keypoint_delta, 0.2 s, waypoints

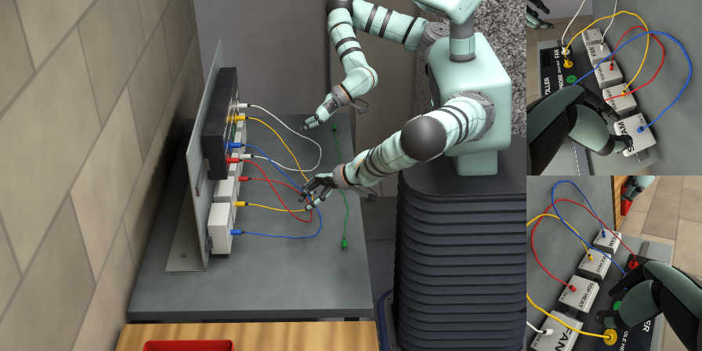R 61 905 1652, -70 62 37, -48 -1 -88, 15, tips 13 20 104, 13 58 106, 5 36 62. L 40 975 1364, -72 63 -29, 38 1 -93, 14, tips 13 -20 104, 13 -58 105, 6 -37 62. Base. Camera 1117, -4 54 84, 100 7 0

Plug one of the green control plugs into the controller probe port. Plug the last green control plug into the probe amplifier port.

R511517534525499528510500527t500500500i500500500m500500500 L496509511515499480510500467t500500500i500500500m500500499
